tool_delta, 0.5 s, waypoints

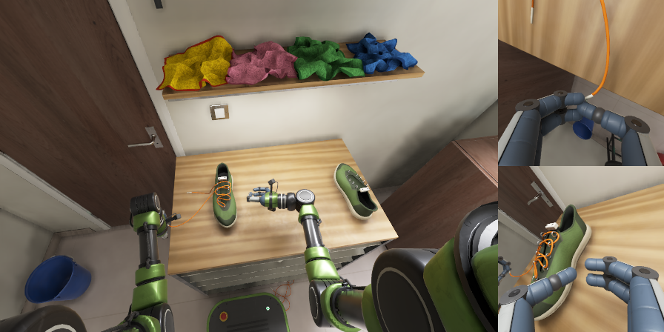R 12 806 455, -67 50 55, 74 41 53, 10, tips 0 -14 130, 12 13 131, -12 13 131. L -362 859 334, -20 90 39, 31 43 -85, 0, tips 0 4 129, 12 -4 132, -12 -3 131. Base. Camera 1787, 0 80 60, 100 0 0

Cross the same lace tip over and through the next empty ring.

R500500500500500500499t500500500i500500500m500500500 L557464534475519605500t500497498i500504497m500503499 B500500500
